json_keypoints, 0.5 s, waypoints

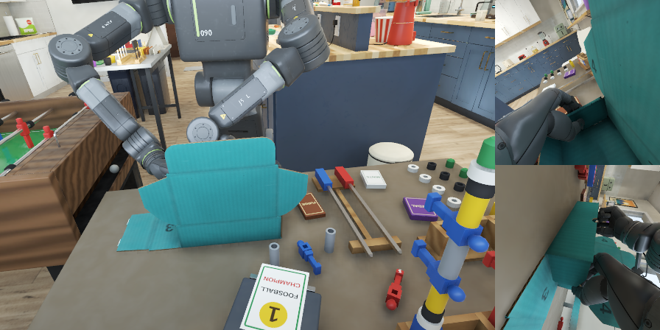R 571 -23 50, 85 12 -51, -8 99 10, 0, tips 13 41 123, 23 52 124, 2 55 125, -10 41 57, -22 41 52. L 512 176 46, 19 25 -95, 15 -96 -22, 3, tips 17 -42 122, 24 -61 125, 5 -60 124, -10 -43 56, -22 -42 51. Base. Camera 1056 201 450, -87 -12 -48, -11 99 -5
{"right": {"points": [468.7, -37.6, 110.6, 572.0, -33.1, 49.0, 570.4, -13.3, 51.0], "thumb": [12.9, 41.2, 123.2], "index": [23.4, 51.7, 124.4], "middle": [2.1, 55.2, 124.9], "ring": [-9.7, 41.4, 56.8], "little": [-21.7, 41.2, 51.6]}, "left": {"points": [489.5, 146.5, 160.1, 514.1, 165.1, 43.6, 510.6, 187.3, 48.7], "thumb": [16.6, -42.2, 122.0], "index": [23.6, -60.8, 125.2], "middle": [5.1, -59.6, 124.5], "ring": [-10.1, -42.9, 56.1], "little": [-21.8, -41.7, 51.1]}, "base": [0.0, 0.0, 0.000]}

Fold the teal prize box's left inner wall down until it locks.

{"right": {"points": [465.5, -37.2, 107.4, 568.9, -33.2, 45.9, 567.4, -13.3, 47.9], "thumb": [20.9, 71.1, 107.2], "index": [19.9, 37.8, 117.6], "middle": [4.7, 39.1, 115.8], "ring": [-9.7, 42.1, 55.7], "little": [-21.4, 41.3, 51.4]}, "left": {"points": [488.8, 147.3, 156.1, 513.3, 167.5, 39.9, 510.2, 186.7, 44.3], "thumb": [19.8, -68.7, 108.1], "index": [20.8, -45.5, 119.4], "middle": [5.3, -45.3, 116.8], "ring": [-10.2, -42.6, 55.9], "little": [-21.1, -41.0, 51.4]}, "base": [0.0, -0.1, 0.000]}
